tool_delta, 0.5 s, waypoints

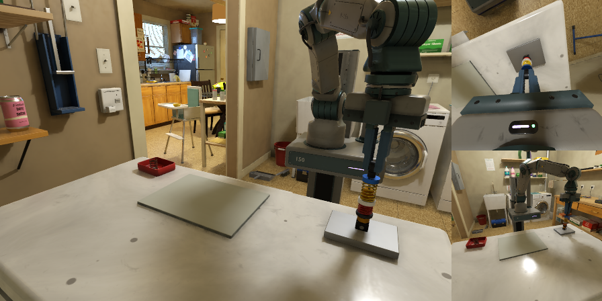R 262 158 421, 0 100 0, 70 0 -72, 8. Camera 307, 0 30 95, 100 0 0

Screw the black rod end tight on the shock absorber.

R500500501500500630492
